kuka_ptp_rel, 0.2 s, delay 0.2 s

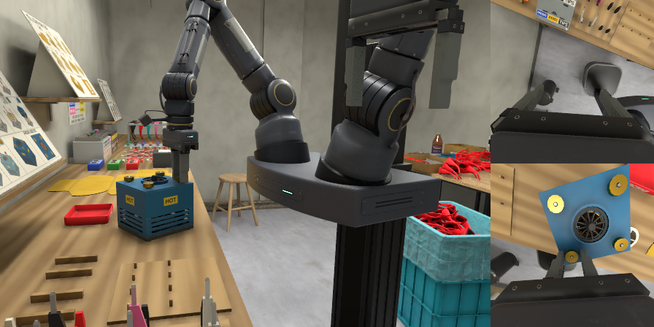R joints -3 32 11 122 -43 39 41, 369 -143 141, 0 0 -100, 14 -99 0, 31. L joints 4 -6 -25 102 -21 74 -24, 299 439 343, 0 0 -100, 0 -100 0, 110. Torso joints 583. Base. Camera 654 744 337, -46 -87 -17, -88 47 2

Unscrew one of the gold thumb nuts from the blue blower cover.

R: PTP_REL {A1 -4.63, A2 -0.23, A3 -5.55, A4 -0.01, A5 4.14, A6 -1.55, A7 18.63}
